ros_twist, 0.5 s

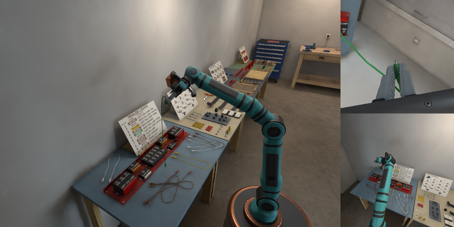R 745 -70 1387, 64 64 -42, -29 71 64, 10. Base. Camera 760 895 1859, -3 -87 -49, -100 4 -1

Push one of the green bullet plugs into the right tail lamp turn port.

twist: {linear: {x: -0.027, y: -0.192, z: -0.164}, angular: {x: -0.20, y: 0.08, z: -0.22}}
gripper: {position: 0.000}
cmd_vel: {linear: {x: 0.000, y: 0.000}, angular: {z: 0.000}}
